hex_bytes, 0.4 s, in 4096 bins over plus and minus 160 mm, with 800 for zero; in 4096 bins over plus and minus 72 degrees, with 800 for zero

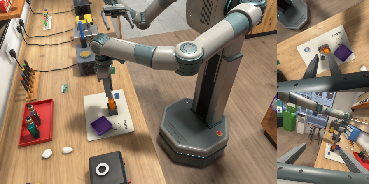R -122 618 1162, 29 27 -92, -94 -13 -33, 128. L -163 742 772, 1 100 0, -6 0 -100, 33. Base. Camera 881, -2 70 72, 100 4 0

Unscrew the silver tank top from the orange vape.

8008008008008008000008048028058027F5810FFF800800800
